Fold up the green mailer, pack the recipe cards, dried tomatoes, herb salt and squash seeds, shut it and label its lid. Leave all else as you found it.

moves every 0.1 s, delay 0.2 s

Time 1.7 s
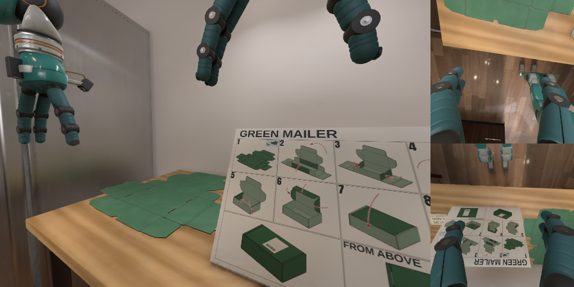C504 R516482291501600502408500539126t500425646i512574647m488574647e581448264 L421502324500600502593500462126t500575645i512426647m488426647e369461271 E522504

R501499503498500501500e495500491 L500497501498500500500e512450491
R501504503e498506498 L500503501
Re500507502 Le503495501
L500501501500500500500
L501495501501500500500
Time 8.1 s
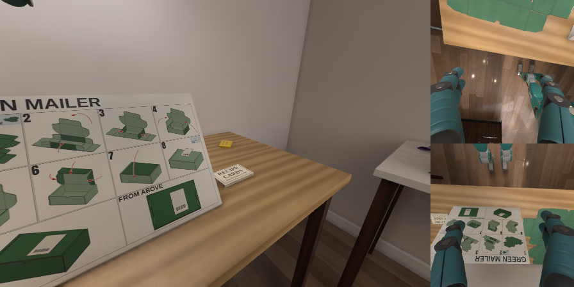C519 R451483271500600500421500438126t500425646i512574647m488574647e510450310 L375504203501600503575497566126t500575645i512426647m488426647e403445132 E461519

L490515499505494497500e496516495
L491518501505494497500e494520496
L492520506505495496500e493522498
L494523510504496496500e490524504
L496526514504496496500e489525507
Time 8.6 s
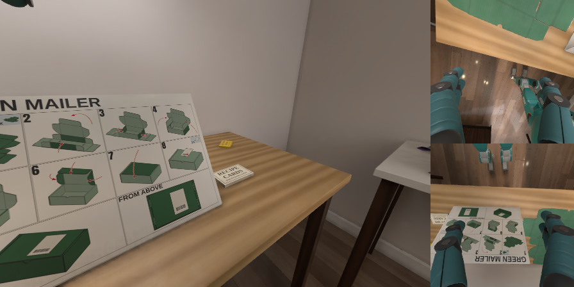C519 R451483271500600500421500438126t500425646i512574647m488574647e510450310 L370511202505599511567489573126t500575645i512426647m488426647e401454130 E461519

Re500499500 L498526518504497496500e490525510
L501527523503499495500e489523515
L504527528503500496500e488521519
L506526531502501496500e488521522
L508524533501502497500e488519526
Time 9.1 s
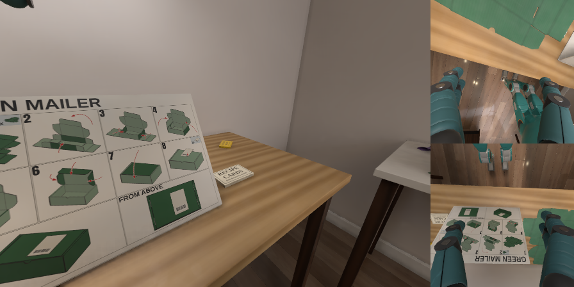C519 R451483271500600500421500438126t500425646i512574647m488574647e510450310 L368525211513597519561477576126t500575645i512426647m488426647e396467134 E461519

L511522536500504498500e488515529
L512518537500505499500e489510531
L513517536499505500500e490507534
L513512535499505501500e492503533
L513510533498506502500e494501532
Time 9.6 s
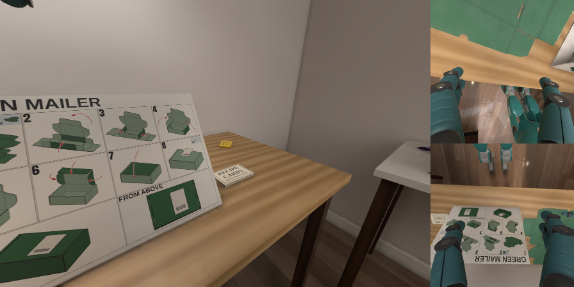C519 R451483272500600500421500438126t500425646i512574647m488574647e510450310 L373537229520596519564473572126t500575645i512426647m488426647e389476150 E461519

L513510530498506503500e495499532
L510506527498506504500e497496529
L509504523498505504500e498495526
L508503521498505504500e498494524
L506502517498504504500e499494520
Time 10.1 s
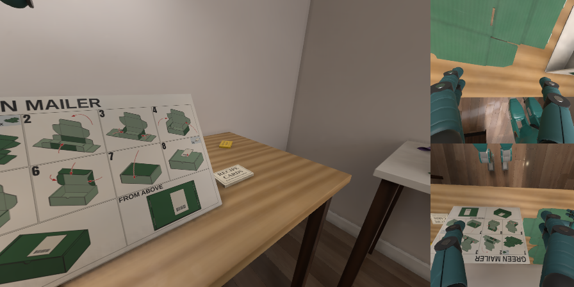C519 R451483271500600500421500438126t500425646i512574647m488574647e510450310 L379543246517598513572478566126t500575645i512426647m488426647e386477167 E461519

L504500513499503503500e500494516
L503498510499502503500e500494512
L502500506499502502500e500497509
L502502503
L500499502
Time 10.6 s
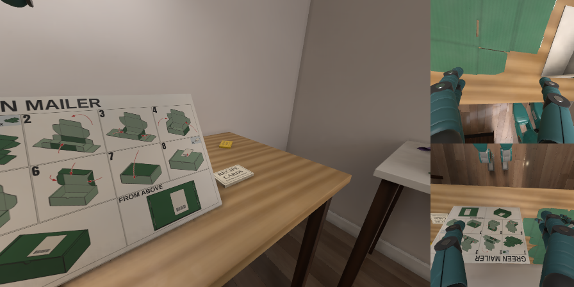C519 R451483271500600500421500438126t500425646i512574647m488574647e510449310 L382544255512599509578485561126t500575645i512426647m488426647e385474177 E461519

hold
hold
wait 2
R498501501500501501500
R494501502501502504500
R491502504502503506500
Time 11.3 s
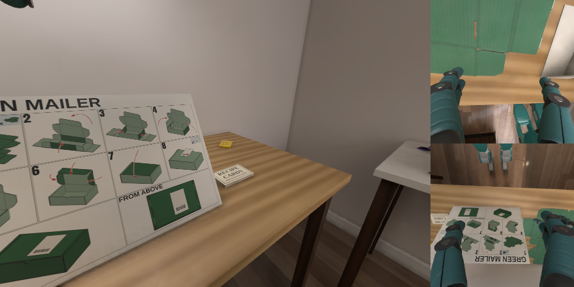C519 R451483271500600500421500438126t500425646i512574647m488574647e510450310 L382544256511599508579486560126t500575645i512426647m488426647e385474179 E461519

R488502505502504508500
R484502507502505510500e505498503
R481502509503506513500e507496504
R478500510504506515500e508497505
R475498511504506518500e508498505
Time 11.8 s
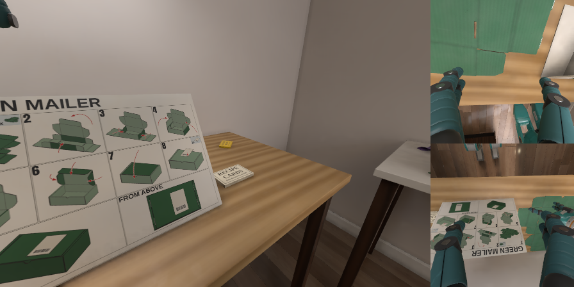C519 R444484274486599504418490444126t500425646i512574647m488574647e511450311 L382544256511599508579486560126t500575645i512426647m488426647e386474179 E461519

R473496513504506520500e510498506
R472493513504504521500e511497506
R471490512504503523500e512498507
R472485511504501525500e513497507
R473481508504498526500e514497508
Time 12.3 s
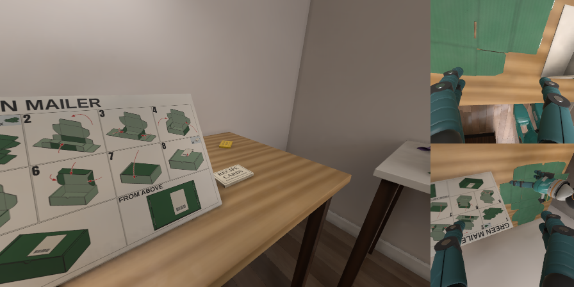C519 R429482281453587514420465451126t500425646i512574647m488574647e516448314 L382544256511599508579486560126t500575645i512426647m488426647e386474179 E461519

R476477504504496526500e515497507
R479475499503493526500e516498507
R484474493504489526500e517497507
R489476486505486525500e516499508
R494475478506482523500e515499507
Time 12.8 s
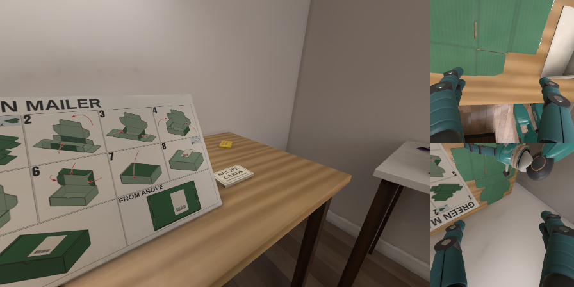C519 R415469283417553514449436443126t500425646i512574647m488574647e523446317 L382544256511599509579486560126t500575645i512426647m488426647e386474179 E461519

R498476471508478521500e514500506
R502481466511475520500e511503505
R506488462515472518500e507506505
R510493459518471517500e504508504
R514500459521470517500e501509503
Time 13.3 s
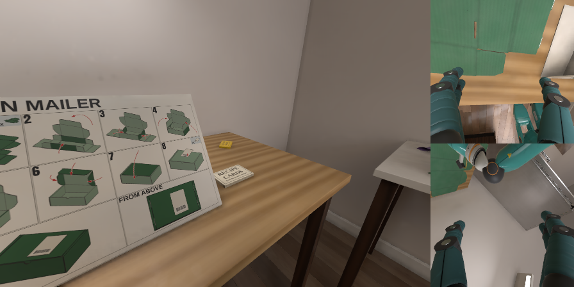C519 R413457268403516482503437423126t500425646i512574647m488574647e531446320 L382544256511599508579486560126t500575645i512426647m488426647e386474179 E461519

R518505459524470517500e499508502
R520513463527471516500
R520518467529471516500
R519522474530472516500
R517528482531473515500e489508497
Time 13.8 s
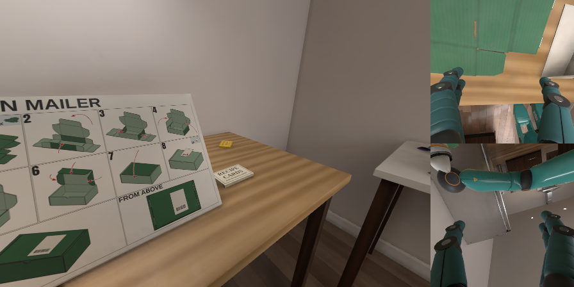C519 R422459245423508436562484423126t500425646i512574647m488574647e531450322 L382544256511599508579486560126t500575645i512426647m488426647e385474179 E461519

R515534490533474514500e487508496
R512539498533476512500e487508496
R510542507532478509500e487507496
R509544516533480507500e488506496
R508544523532481505500e489505495
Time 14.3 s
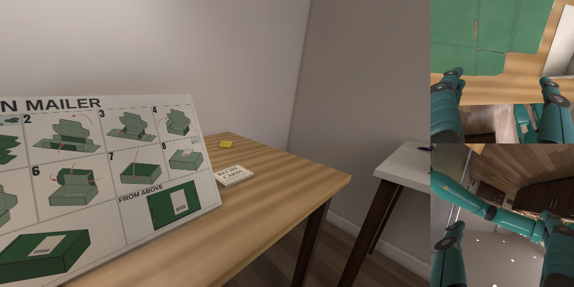C519 R431478239455538419587538469126t500425646i512574647m488574647e525454320 L382544256511599508579486560126t500575645i512426647m488426647e386474179 E461519

R506541529531483502500e489504495
R505538534529485500500e490504495
R504535538528487499500e491505496
R504529539527489498500e491504495
R504525539524491496500e492504495
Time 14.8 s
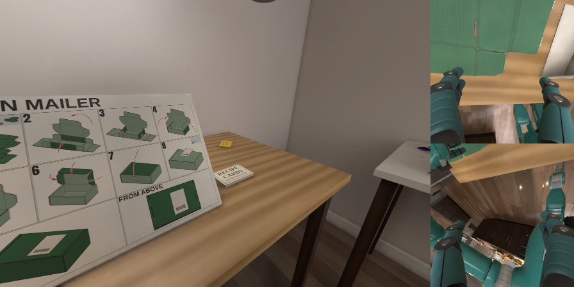C519 R435501255476577441586545525126t500425646i512574647m488574647e519458318 L382544256511599508579486560126t500575645i512426647m488426647e385474179 E461519

R504520538522492495500e492503495
R504516537521493495500e493503496
R505512534518494495500e494503497
R505508530516496495500e495502497
R504505527514497495500e495502497
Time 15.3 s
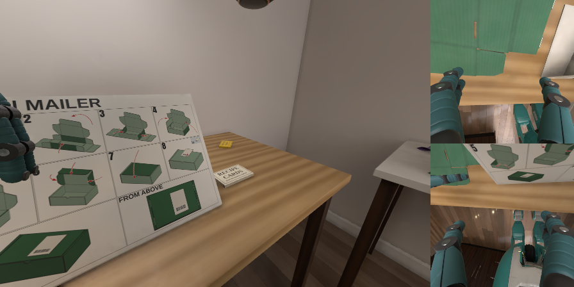C519 R438514276490597476581522554126t500425646i512574647m488574647e515461316 L382544256511599508579486560126t500575645i512426647m488426647e386474179 E461519

R503504522511498496500e496502497
R503503517509498496500e497502498
R503501513507499497500e497501498
R502501509504499498500
R501500505
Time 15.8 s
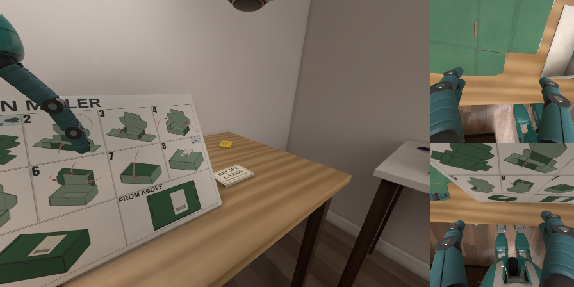C519 R441516290499600497580503561126t500425646i512574647m488574647e513462314 L382544256511599508579486560126t500575645i512426647m488426647e386473179 E461519

R501501501501500500500
hold
hold
hold
E513501
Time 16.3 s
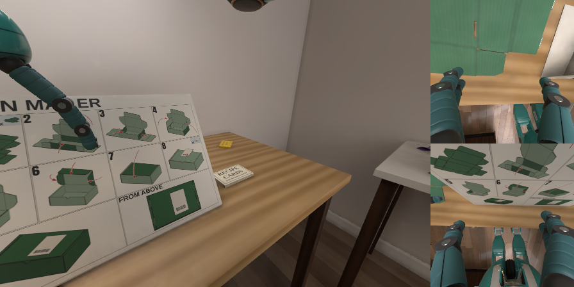C519 R441516291500600500579500561126t500425646i512574647m488574647e512462314 L382544256511599508579486560126t500575645i512426647m488426647e386474179 E461519

E540503
E575506
E605508
E623509
E624509
E608508
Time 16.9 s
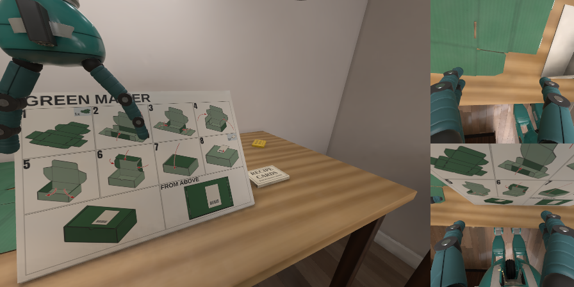C520 R460516305500600500592500538126t500425646i512574647m488574647e535462308 L394544286513599505591486538126t500575645i512426647m488426647e377473210 E476521

E578506
hold
hold
hold
hold
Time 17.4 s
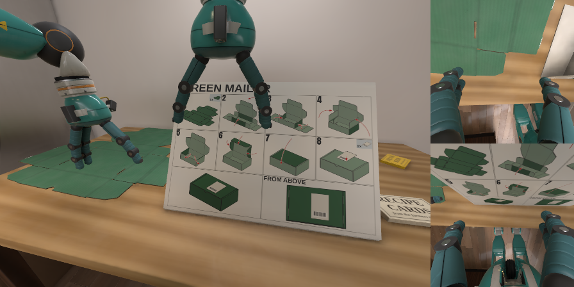C522 R505515315500600500599500486126t500425646i512574647m488574647e571461280 L439543332514599498598486487126t500575645i512426647m488426647e386472275 E507523

hold
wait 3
B500502500
B500506499
B500509498
B500512498
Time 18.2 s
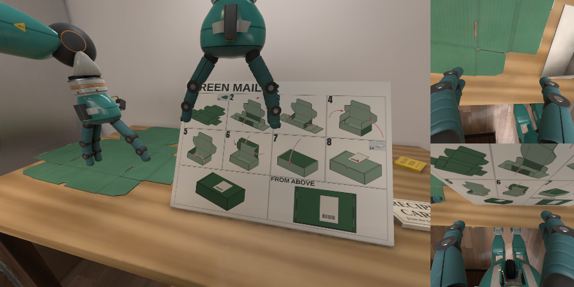C523 R507515314500600500599500484126t500425646i512574647m488574647e572461278 L441543333514599498598486484126t500575645i512426647m488426647e387472277 E508523

B500515498
B500518498
L499500500 B500520497
B500522496
B500525496
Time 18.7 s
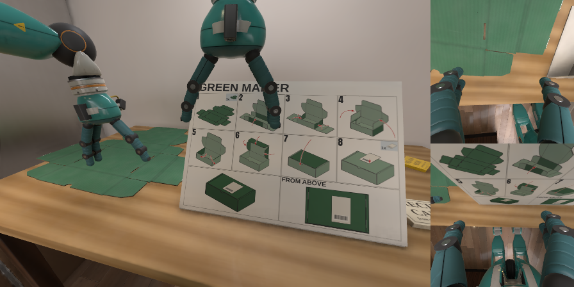C522 R507515314500600500599500484126t500425646i512574647m488574647e572461278 L441543333514599498598486484126t500575645i512426647m488426647e387472277 E508523

B500527496
B500530495
B500532495
B500533495
B500534495
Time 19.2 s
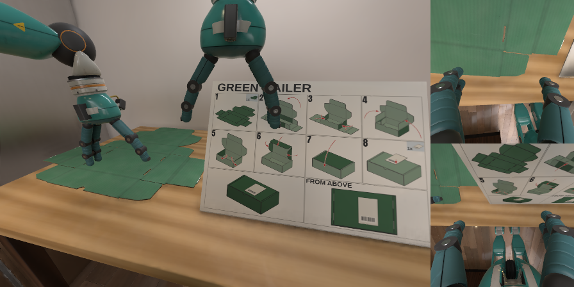C522 R507515314500600500599500484126t500425646i512574647m488574647e572461278 L441543333514599498598486484126t500575645i512426647m488426647e387472277 E508523

B501536494
B501537494
R499500501 B500538494
B500539494
B500539494
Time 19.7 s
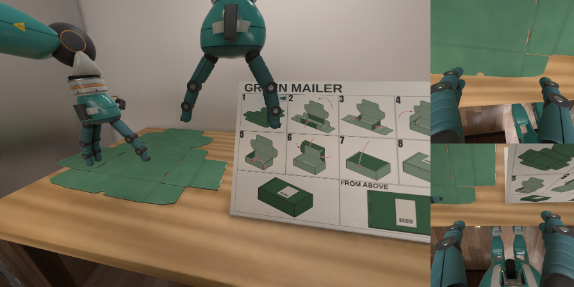C522 R507515314500600500599500484126t500425646i512574647m488574647e572461278 L441543333514599498598486484126t500575645i512426647m488426647e387472277 E508523

B500539494
B500539494
B500539494
B500538494
B500537494
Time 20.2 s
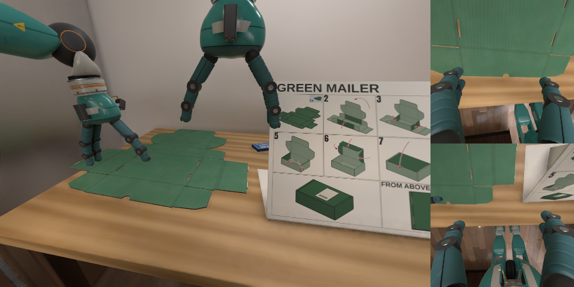C523 R507515315500600500599500484126t500425646i512574647m488574647e572461278 L441543333514599498598486484126t500575645i512426647m488426647e387472277 E508523

B501536495
B501535495
B500534495
B500531495
B500529495
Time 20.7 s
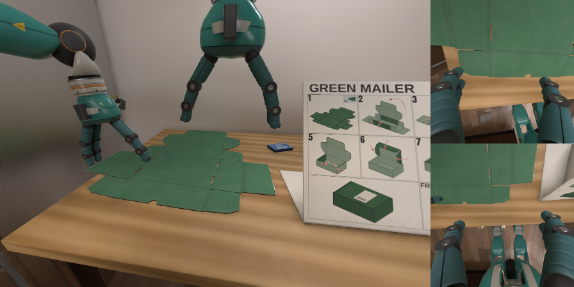C523 R507515315500600500599500484126t500425646i512574647m488574647e572461278 L441543333514599498598486484126t500575645i512426647m488426647e387472277 E508523

B500528496
B500526496
B500523496
B500520497
B500517498
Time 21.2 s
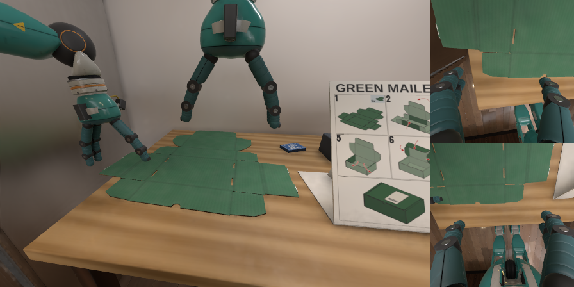C523 R507515315500600500599500484126t500425646i512574647m488574647e572461278 L441543333514599498598486484126t500575645i512426647m488426647e387472277 E508523

B500515498
B500512498
B500509498
B500506499
B500503499
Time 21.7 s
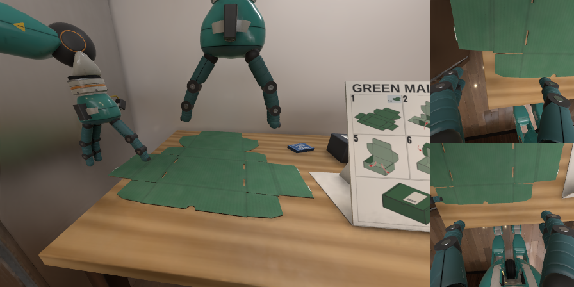C523 R507515315500600500599500484126t500425646i512574647m488574647e572461278 L441543333514599498598486484126t500575645i512426647m488426647e387472277 E508523

hold
hold
hold
hold
R500501501t500501500i500499500m500499500 Lt500499500i500501500m500501500
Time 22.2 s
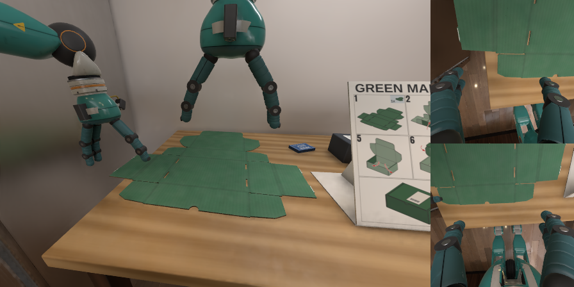C523 R507515315500600500599500484126t500425646i512574647m488574647e572461278 L441543333514599498598486484126t500575645i512426647m488426647e387472277 E508523

R501504503t500503501i500498501m500498501 L501501500t500496501i500503501m500503501
R502509505t500513504i500490503m500490503 L501503500t500487504i500510503m500510503
R503512508t500504500i500496500m500496500 L501504500t500495500i500505500m500505500
R504514510t500506499i500493499m500493499 L502503500t500494499i500507499m500507499
R504516511t500505497i500493498m500493498 L502503500t500495497i500507498m500507498
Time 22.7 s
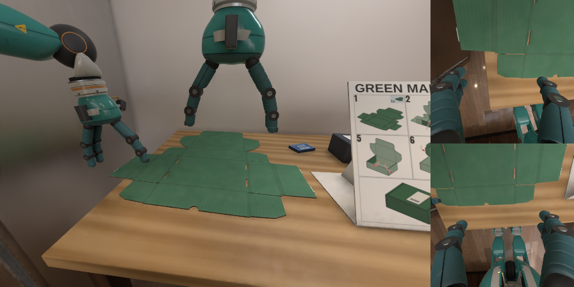C523 R507517316500600500599500484120t500432648i512569648m488569648e572462279 L441544333514599498598486484120t500568648i512431648m488431648e387472278 E508523

R504518511t500508499i500491499m500491499 L502504500t500493499i500509499m500509499
R505518511t500508499i500490499m500490499 L502504500t500492499i500511499m500511499
R505518512t500507500i500489500m500489500 L502503500t500493500i500511500m500511500
R505519513t500506500i500489500m500488500 L502503500t500493500i500512500m500512500
R505519512t500506500i500488498m500488498 L502504500500499500500t500494500i500508500m500508500
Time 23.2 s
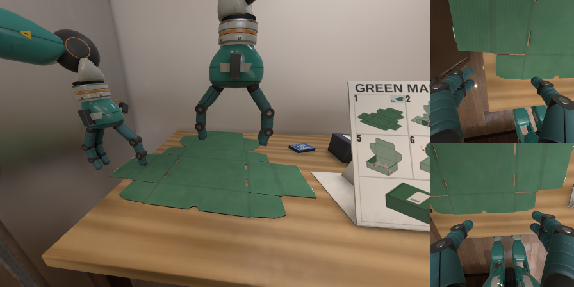C523 R510527322500600500599500484098t500441646i512556647m488556647e571467279 L442545333514599498598486484097t500559646i512444646m488444646e388473278 E508523

R505517511t500507500i500488495m500489495 L502503500t500493500i500510496m500510496
R504516511t500508500i500488489 L502503500t500493500i500508495m500508495
R503515510500499500500t500508499i500494493m500494493 L502503500t500492498i500507494m500507494
R503514509t500509495i500496493m500495493 L501503500t500491494i500505493m500505493
R504512508t500509491i500496493m500496493 L501502500t500491491i500504493m500504493
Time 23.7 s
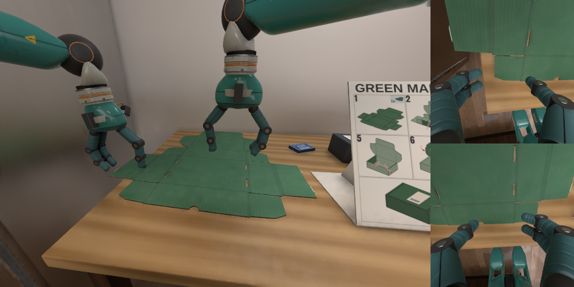C523 R512536329500600500599500485071t500451646i512537640m488540642e569472279 L443547333514599498598486485073t500549646i512459643m488459643e388474279 E508523

R503511507t500509488i500495493m500496493 L501502500t500491489i500507490m500507490
R502509506t500511488i500495495m500496494 L501502500t500489488i500504493m500504493
R502507505i500496498m500495496 L501502500t500491492i500504495m500504495
Rt500506497i500499499m500499499 Lt500494498i500501500m500501500
Rt500503504i500494498m500494498 Lt500496505i500507498m500507498
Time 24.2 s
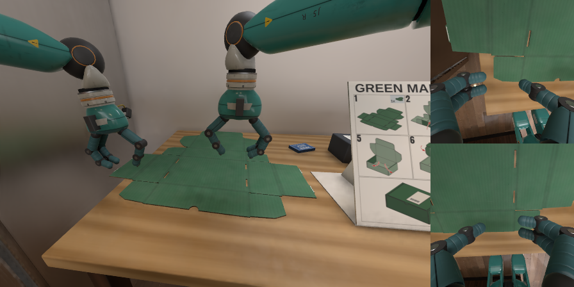C523 R514542332500600500599500485048t500467632i512531631m488533632e566476280 L444548333514599498598486485048t500533632i512468631m488468631e389475279 E508523

Rt500495504i500499500m500498499 Lt500505503i500502500m500502500
R500500500t500499499m500498500 Lt500502498
R499503500t500499498i500500501m500499500 L500503500t500501496
R498515501t500509495i500493498m500493498 L501517500t500499499i500502500m500502500
R496530501t500501498i500501500m500501500 L501533500t500492498i500508497m500508497
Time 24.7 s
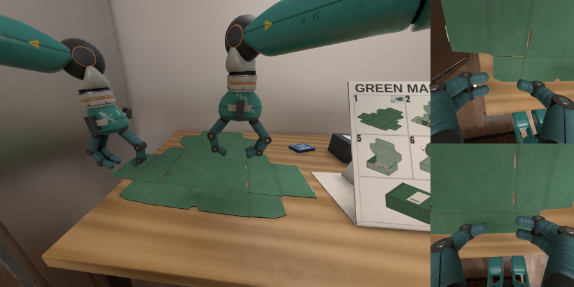C523 R514543333500600500599500485044t500468632i512528630m488529630e566476280 L444549333514599498598486485044t500532631i512471630m488471630e389475279 E508523

R494541501t500504497i500498499m500498499 L500538500t500497499i500501500m500501500
R494544502t500497500i500504501m500504501 L500532501t500500499i500498501m500498501
R496539501m500502501 L500521500
R499530500t500498501 L500511500
R500519500501501500500 L500504501
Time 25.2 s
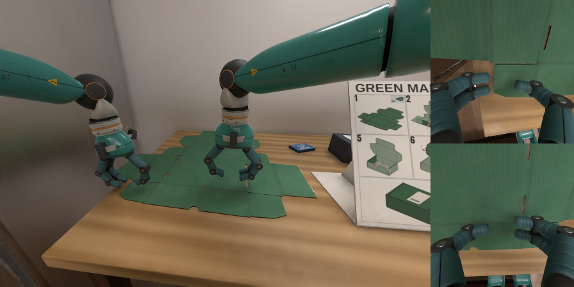C523 R512562333500600499599500485039t500471629i512527630m488527630e560485279 L444565333514599497598486485038t500528629i512473630m488473630e391483280 E508523

R499511500 Li500498500m500498500
R499506501500500500500i500501501
R500506501
R500506500 L500503500i500498501m500498501
Rm500501502
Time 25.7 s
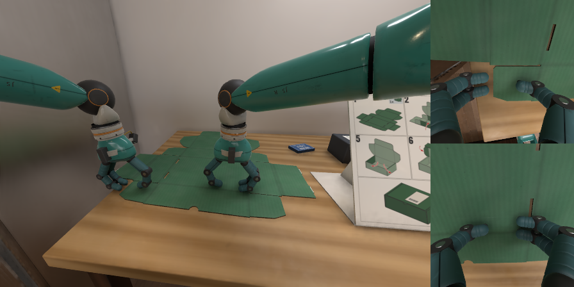C522 R512568334500600500599500485041t500470629i512529629m488529629e557490278 L444566334514599498598486485041t500530629i512472630m488472630e392485280 E508523

Ri500501502
Li500497502m500497502
Rt500500502i500501503m500501503
hold
R500507501 L500503500i500497502m500497502
R500510501t500499501i500501503m500501503 L505503499m500497503
R500513500 L510503498i500497503
R500514500 L512503498
L510504499
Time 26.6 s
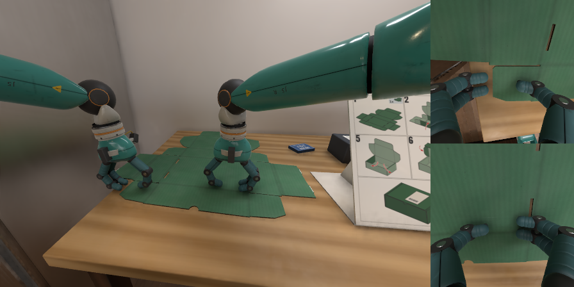C522 R512568334501600500599500485041t500470629i512529630m488529630e556490278 L445566334513599499598487485043t500530629i512470630m488470630e392485281 E508523

Rt500499502m500501504 L506503500i500500501m500500502
Ri500501504 L505502500i500502501m500502501
L504500500m500503501
L504497500i500504500
Rm500502504 L504493500i500505500m500505500
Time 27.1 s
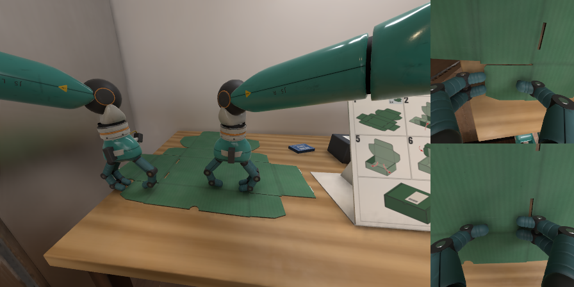C522 R512568334501600500599499485042t500470629i512529630m488529630e556490278 L448566333512599498598487486046t500530629i512467632m488467632e394485282 E508523

Rt500498503 L505489501i500506499m500506499
Rm500502505 L506486501i500507498m500507498
Ri500501504 L508485501i500507498
Ri500501504 L511483501500501497500i500508497m500508497
L513482500499501495500i500508497m500508497
